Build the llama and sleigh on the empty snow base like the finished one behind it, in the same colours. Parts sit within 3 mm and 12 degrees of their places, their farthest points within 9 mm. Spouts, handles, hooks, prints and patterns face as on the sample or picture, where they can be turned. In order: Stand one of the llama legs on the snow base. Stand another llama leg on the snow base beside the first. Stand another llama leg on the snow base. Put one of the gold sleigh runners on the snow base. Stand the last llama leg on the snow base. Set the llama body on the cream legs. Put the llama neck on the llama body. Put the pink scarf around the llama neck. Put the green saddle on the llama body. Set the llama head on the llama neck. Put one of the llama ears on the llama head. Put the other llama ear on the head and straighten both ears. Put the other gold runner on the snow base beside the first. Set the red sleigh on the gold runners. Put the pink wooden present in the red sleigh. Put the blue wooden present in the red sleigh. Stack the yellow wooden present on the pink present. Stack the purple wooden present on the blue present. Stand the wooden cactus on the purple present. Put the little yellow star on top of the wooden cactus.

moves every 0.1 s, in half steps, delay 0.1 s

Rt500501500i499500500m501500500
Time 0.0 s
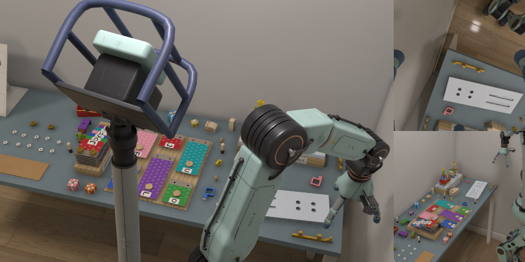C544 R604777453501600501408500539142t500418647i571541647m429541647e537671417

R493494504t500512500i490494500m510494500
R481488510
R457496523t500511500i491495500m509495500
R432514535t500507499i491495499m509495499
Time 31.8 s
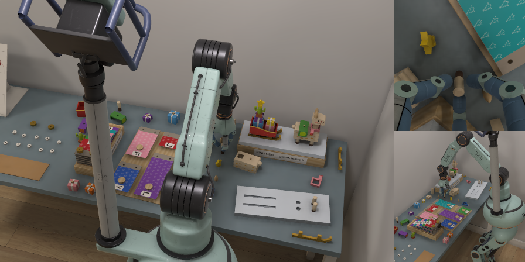C544 R522831568500600499487501599021t500481646i516509646m484510647e510698519

Rt500502500i498499500m502498500
Rt500504500i496498500m505497500
hold
Rt500504500i496498500m505497499
Rt500504500i496498500m505497499
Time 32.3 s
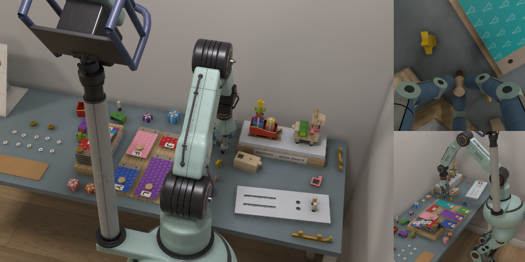C544 R522831568500600499487501599013t500485646i513508646m488507647e510698519

Rt500504500i496498500m505497500
Rt500506497i491495495m509495495
Rt500517490i478487484m522487484
Rt500526482i468481471m532482470
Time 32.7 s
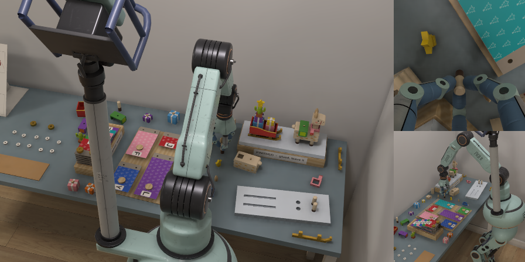C544 R522831568500600499487501599008t500487646i511507646m490505647e510698519

Rt500526482i468481471m532482470
Ri469481472
Rm531483472
hold
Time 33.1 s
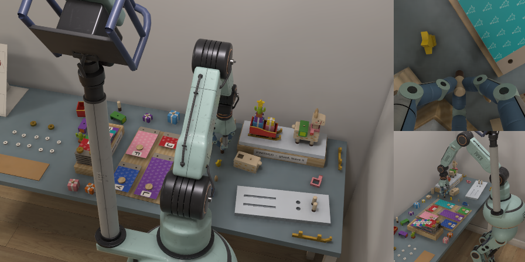C544 R522831568500600499487501599007t500488645i510507646m491505646e510698519

hold
R500486498
R503466497
R519446482
R540432460500498502500
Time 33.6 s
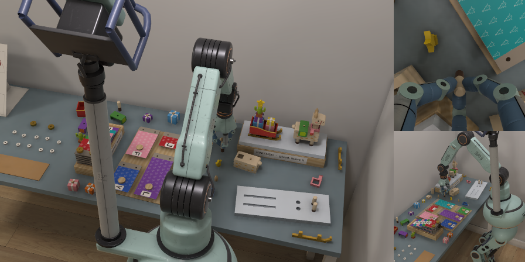C544 R523826567500600500487501599007t500488645i510507646m491505646e510693515

R560434438
R576446426500498500500
R582468417500496500500
R587484412
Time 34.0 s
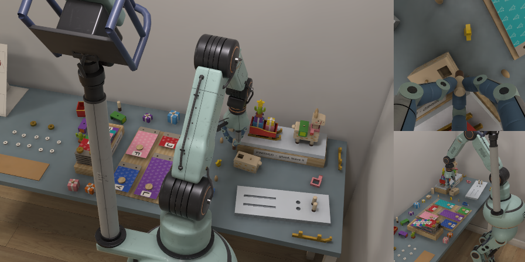C544 R537813554500600500486500599007t500488645i510507646m491505646e514683502

R590494409498496501500
R590502411
R587508412498498500500
R587514412498496500500
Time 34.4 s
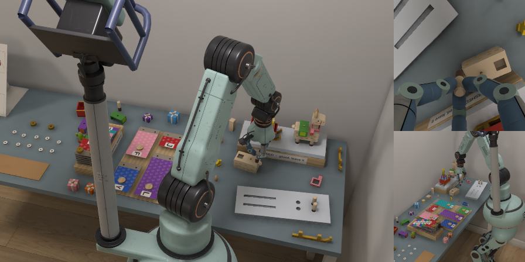C544 R557812534498600500483500599007t500488645i510507646m491505646e523681494

R590520411
R589522412498498500500
R584524417498496500500
R574528425
